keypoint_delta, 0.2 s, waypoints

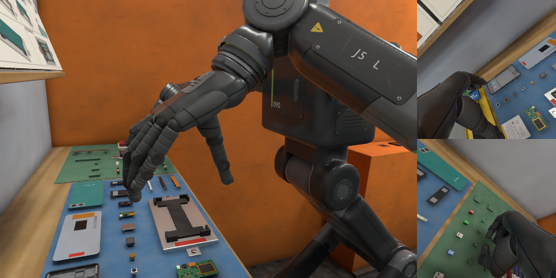R -219 266 900, -2 100 3, -96 -1 -27, 4, tips 17 33 106, 18 60 108, 7 43 74, -10 40 66, -22 39 60. L -28 129 324, 0 100 0, 95 0 30, 96, tips 15 12 123, 21 -106 124, 4 -106 125, -13 -107 122, -28 -104 102. Base. Camera 316, 1 23 97, 100 -3 0

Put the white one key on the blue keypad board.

R509512471496501492496500492t500500500i500500500m500500500r500500500l500500500 L500500500 B500500500
